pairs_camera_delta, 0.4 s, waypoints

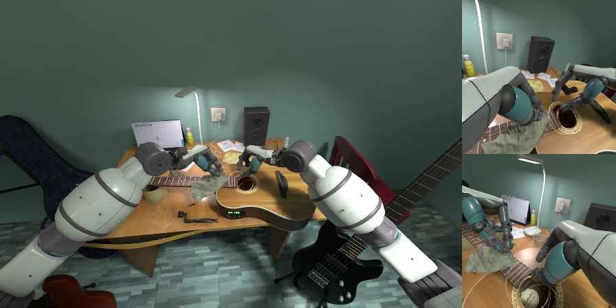R 45 69 700, -49 68 55, -34 -73 59, 6, tips 21 40 153, 23 77 155, 9 54 93. L -49 66 666, 67 62 41, -14 65 -75, 0, tips 13 -52 153, 25 -66 155, 9 -56 79. Base. Head -6 40. Camera 637, 0 -76 -64

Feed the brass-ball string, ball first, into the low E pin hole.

R: grip=-5 thumb thumb_x=+0 thumb_y=+6 thumb_z=+0 index index_x=+2 index_y=-9 index_z=+0 middle middle_x=+0 middle_y=-1 middle_z=+0 | L: position x=+0 y=+0 z=+0 grip=+1 thumb thumb_x=+11 thumb_y=-25 thumb_z=-9 index index_x=+4 index_y=+24 index_z=-10 middle middle_x=+0 middle_y=+0 middle_z=+0 | base forward=+0 left=+0 turn_left=+0.0 | head pan=-0.1 tilt=+0.0
